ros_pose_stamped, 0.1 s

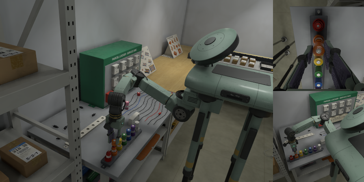R 482 366 117, 0 1 -100, 100 0 0, 27. Base. Camera -9 1142 857, 40 -81 -43, -88 -48 8
pose: {position: {x: 0.4816, y: 0.3664, z: 0.1170}, orientation: {x: -0.708, y: -0.706, z: -0.001, w: 0.003}}
gripper: {position: 0.0271}
base: {forward: 0.0000, left: 0.0000, turn_left: 0.000}

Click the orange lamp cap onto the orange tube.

pose: {position: {x: 0.4825, y: 0.3671, z: 0.1044}, orientation: {x: -0.708, y: -0.706, z: -0.001, w: 0.003}}
gripper: {position: 0.0191}
base: {forward: 0.0001, left: 0.0000, turn_left: 0.000}
